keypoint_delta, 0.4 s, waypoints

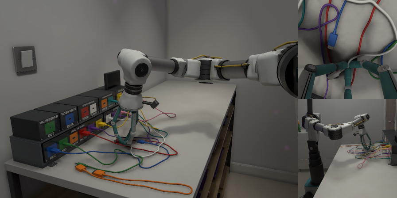R -92 372 817, -18 97 17, -56 5 -83, 1, tips 0 -5 200, 6 5 200, -6 5 200. Base. Camera 393, 0 25 97, 100 1 0

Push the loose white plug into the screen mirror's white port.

R500501500509498514489500486t500488500i508503500m492503500 B500500500
